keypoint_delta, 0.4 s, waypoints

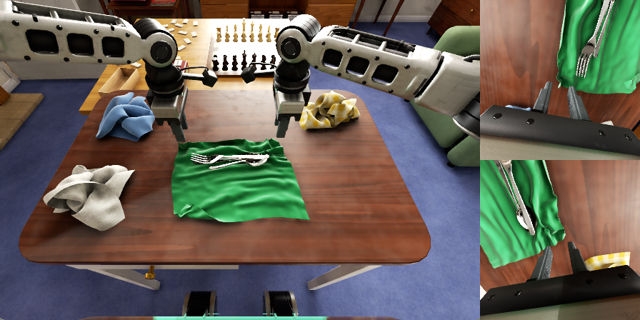R 99 390 381, 0 100 0, 0 0 100, 30. L -142 391 368, 0 100 0, 0 0 -100, 30. Base. Head 0 54. Camera 1260, 0 81 58, 100 0 0

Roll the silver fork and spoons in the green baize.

R496557506501500506501500496 L494553502499501505499500496 B500500500
